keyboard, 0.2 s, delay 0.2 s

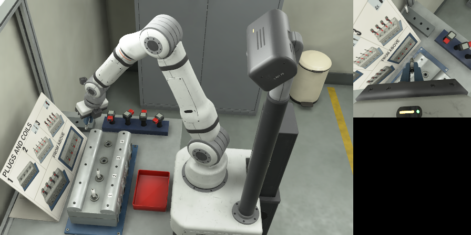R -317 1111 1068, -29 94 15, 75 13 65, 9. Base. Camera 1341, 2 71 70, 100 -2 0

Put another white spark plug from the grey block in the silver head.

> d20 f10 s32 k2 q5 l5 x9
